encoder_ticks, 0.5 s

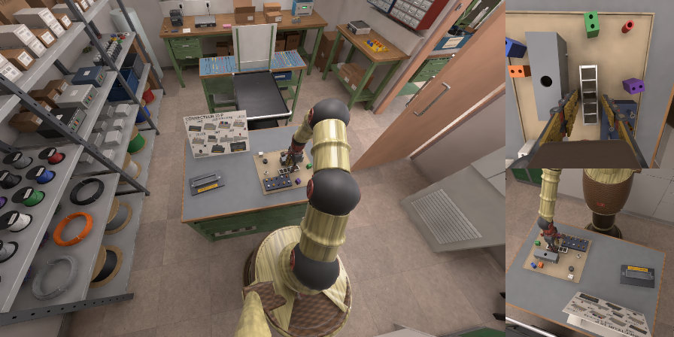R joints 20 40 31 81 0 28 66, 597 -210 63, -1 0 -100, -100 -6 1, 50. Torso joints 411. Base. Camera 48 173 1028, 52 -12 -85, -22 -98 0
2280,2500,2402,2968,2049,2372,2801,50,411,0,0,2048

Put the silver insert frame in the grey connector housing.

2280,2515,2404,2958,2049,2365,2798,50,411,0,0,2048
